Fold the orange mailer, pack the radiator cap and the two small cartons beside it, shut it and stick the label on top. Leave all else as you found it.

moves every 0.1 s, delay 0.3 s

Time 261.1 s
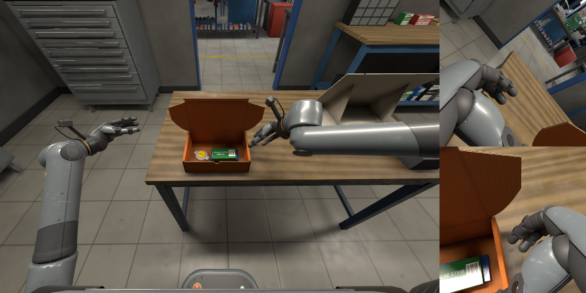C549 R534613356436577501549540578068t517505624i527589625m506589625r484589621e614535277 L423601365589516543546470416072t516497624i528409625m506409625r483409621e412620240 E500549

R520500497496513513500
R520500497495513513500
R520499498495512513500
R520499498496512513500
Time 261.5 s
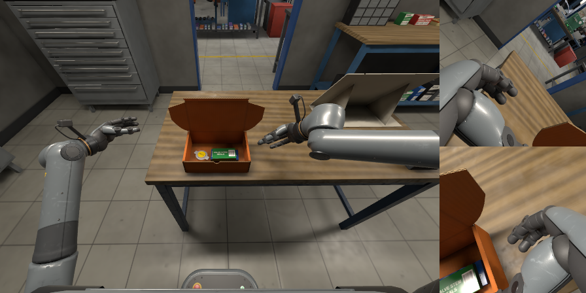C549 R543612355423564510553554565068t517505624i527589625m506589625r484589621e619536268 L423601365589516543546470416072t516497624i528409625m506409625r483409621e412620240 E500549

R520499498497512512500
R519497500502508509500
R517495504508504506500
R515494506512502503500
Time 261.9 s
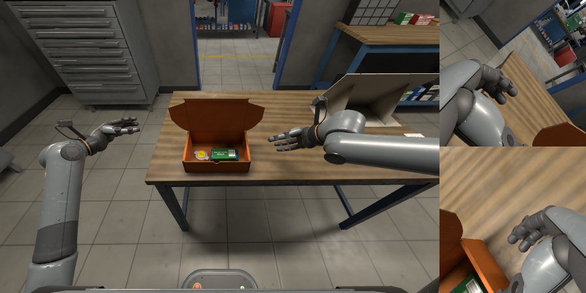C549 R552612354415548522552569551068t517505624i527589625m506589625r484589621e621535260 L423601365589516543546470416072t516497624i528409625m506409625r483409621e412620240 E500549

R513493507515500501500
R510494506513499501500
R506496503509499501500
R504497503507500500500
